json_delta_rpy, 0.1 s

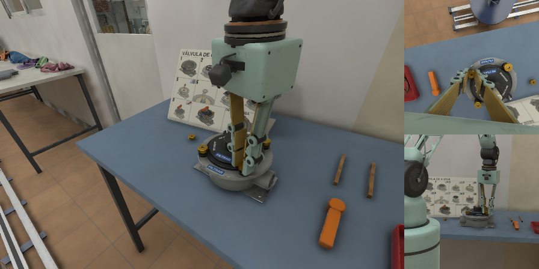R 581 -344 122, 0 0 -100, 33 95 0, 22. Base. Camera 276 -490 406, 64 55 -54, 62 -78 -6

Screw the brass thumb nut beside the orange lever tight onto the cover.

{"arm": {"grip": 0.07}}
